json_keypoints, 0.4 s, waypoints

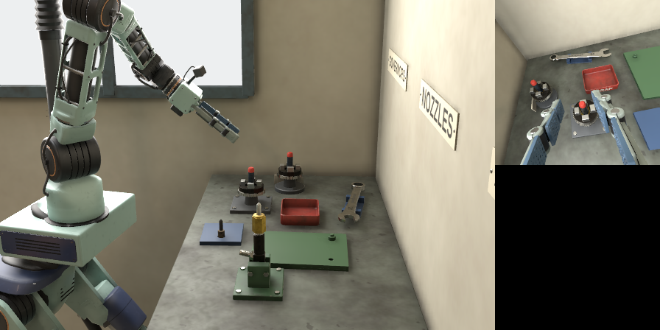R 309 330 216, 73 21 -65, 28 -96 0, 50. Base. Camera 820 -1170 640, -28 91 -31, 96 29 -1
{"arm": {"points": [221.3, 303.9, 294.7, 298.7, 363.3, 216.4, 318.5, 295.9, 216.5]}, "base": [0.0, 0.0, 0.000]}

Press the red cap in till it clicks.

{"arm": {"points": [217.0, 302.9, 293.8, 294.5, 361.9, 215.4, 314.2, 294.4, 215.6]}, "base": [0.1, 0.1, 0.000]}
